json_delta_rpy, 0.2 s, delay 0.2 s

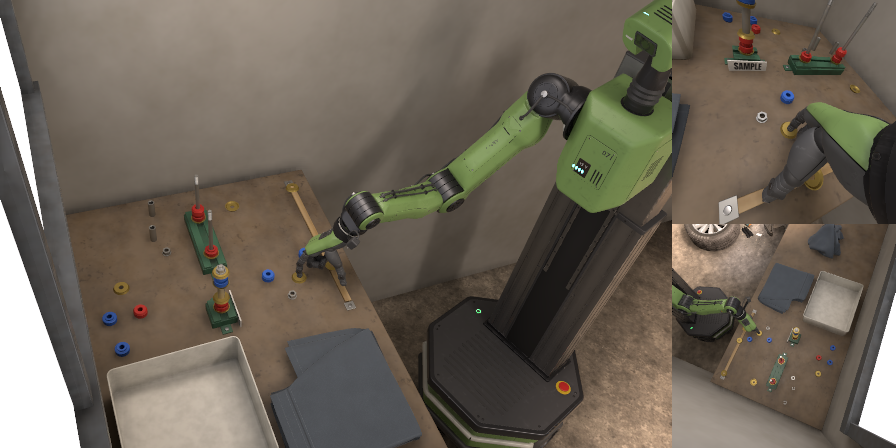R 606 -297 826, 6 30 -95, 52 -82 -22, 65, tips 15 -6 125, 15 105 122, 6 44 74, -10 40 66. Base. Camera 1350 406 2109, -50 -46 -73, -76 64 11

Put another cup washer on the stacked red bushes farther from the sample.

{"arm": {"position": {"x": -2.9, "y": 28.6, "z": 0.3}, "rotation": {"roll": -0.1, "pitch": -0.1, "yaw": 6.2}, "grip": 0.66, "index": {"index_x": -0.1, "index_y": -1.9, "index_z": 0.9}}}
